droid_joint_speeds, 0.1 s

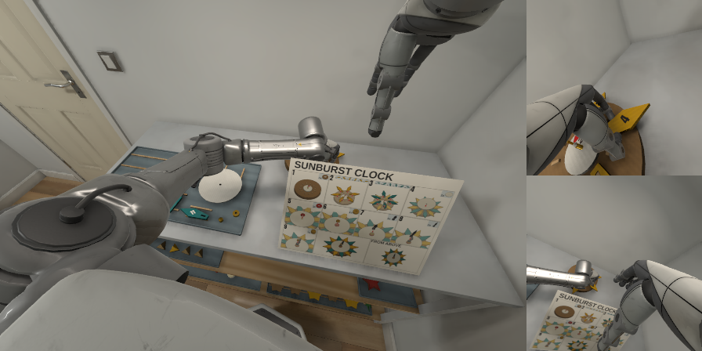R joints 117 48 -65 112 -89 98 -90, 449 1 1325, 0 0 -100, 100 0 0, 104, tips 9 -10 133, 25 112 135, 7 113 135, -11 113 131. L joints 55 31 -62 84 45 -54 46, 740 36 896, -7 -15 -99, -93 38 1, 14, tips 16 -29 122, 18 -72 124, 7 -48 70, -11 -46 62. Torso joints 784. Base. Head 26 49. Camera 127 34 1479, 59 29 -76, 44 -90 0

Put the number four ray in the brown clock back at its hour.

[0.00, 0.00, 0.00, 0.00, 0.00, 0.00, 0.00, 0.00, 0.000, 0.000, 0.000, 0.000, 0.000, 0.000, 0.000, 0.000, 0.000, 0.000, 0.000, 0.000, -0.02, -0.03, -0.01, -0.07, -0.02, 0.05, -0.02, 1.00, 0.000, 0.000, 0.000, 0.000, 0.000, 0.000, 0.000, 0.000, 0.000, 0.000, 0.000, 0.000, 0.000, 0.000, 0.000, 0.00, 0.00, 0.00]
